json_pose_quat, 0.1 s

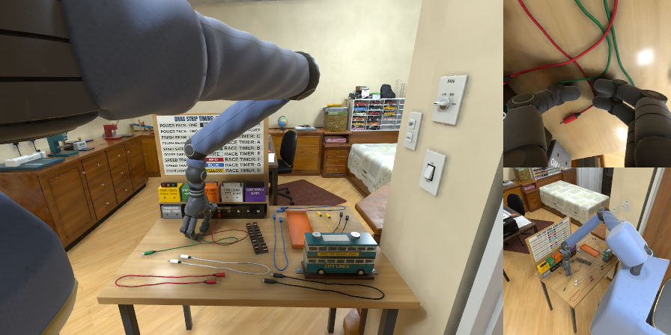R 710 -234 5, 3 6 -100, -88 48 0, 20, tips 0 -22 159, 15 20 160, -15 20 160. Base. Camera -122 -425 556, 95 -4 -31, -5 -100 -2
{"arm": {"position": [0.710, -0.234, 0.005], "rotation": [0.029, -0.512, 0.858, 0.018], "gripper": 0.020, "thumb": [0.000, -0.022, 0.159], "index": [0.015, 0.020, 0.160], "middle": [-0.015, 0.020, 0.160]}, "base": [0.000, 0.000, 0.000]}

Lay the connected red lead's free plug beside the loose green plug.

{"arm": {"position": [0.711, -0.234, 0.014], "gripper": 0.021, "thumb": [0.000, -0.023, 0.159], "index": [0.015, 0.021, 0.160]}, "base": [0.000, 0.000, 0.001]}
